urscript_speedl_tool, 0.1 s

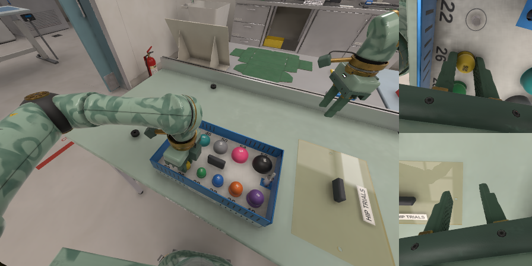R 408 296 355, 1 100 0, 21 0 98, 40. L -42 403 214, -1 100 -1, 46 1 89, 25. Base. Camera 457, 0 76 65, 100 0 0

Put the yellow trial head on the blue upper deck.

speedl(in_tool([0.000, 0.000, 0.000, 0.00, 0.00, 0.00]), a=5) # right
rq_move(163) # right
speedl(in_tool([0.002, 0.003, -0.003, 0.00, 0.00, 0.00]), a=5) # left
rq_move(165) # left
set_base([0.000, 0.000, 0.00])
